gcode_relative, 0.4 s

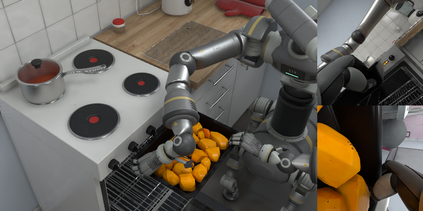R 827 -264 870, -16 -71 -68, 99 -8 -15, 0, tips 13 32 103, 18 42 105, 4 42 103, -10 49 102, -22 41 91. L 533 -65 871, -1 -74 -68, 0 68 -74, 0, tips 13 -37 103, 15 -49 104, 3 -46 105, -10 -48 102, -24 -55 91. Camera 1376 237 1817, -59 -45 -67, -61 79 0

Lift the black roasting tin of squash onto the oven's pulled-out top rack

T1 G91 G1 X5.8 Y-0.7 Z-91.3
T2 G91 G1 X6.3 Y0.6 Z-92.2
